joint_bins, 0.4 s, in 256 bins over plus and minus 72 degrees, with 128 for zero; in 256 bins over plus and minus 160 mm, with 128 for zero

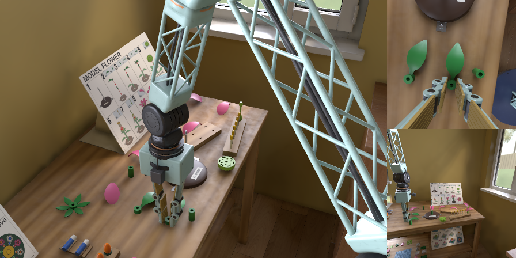R joints 22 36 128 0 15 70, 576 -219 27, 0 0 -100, -100 3 0, 21. Torso joints 31. Base. Camera 181 591 943, 31 -77 -57, -93 -38 1

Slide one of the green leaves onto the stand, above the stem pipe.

128 127 128 128 129 126 16 128 128 128 128
